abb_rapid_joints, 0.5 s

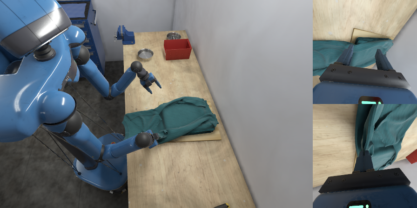R joints 9 2 132 28 -112 -9, 460 -175 995, 36 39 -85, -33 90 28, 4. L joints -2 10 135 8 -113 -77, 507 170 1052, 52 -15 -84, 85 13 51, 66. Torso joints 687. Base. Camera 373 -624 1991, 11 57 -81, 99 -14 3
T_ROB_R: MoveAbsJ [8.8,2.1,132.0,28.4,-112.4,-8.7], vmax, fine, tool0;
T_ROB_R: g_MoveTo 3.8;
T_ROB_L: MoveAbsJ [-2.4,9.9,135.3,7.7,-112.8,-77.5], vmax, fine, tool0;
T_ROB_L: g_MoveTo 66.4;
Set_torso [687.0];
Set_base [0.0,0.0,0.0];

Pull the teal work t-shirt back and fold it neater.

T_ROB_R: MoveAbsJ [3.3,3.1,133.9,25.1,-114.2,-7.7], vmax, fine, tool0;
T_ROB_R: g_MoveTo 5.2;
Set_base [0.1,0.0,0.0];
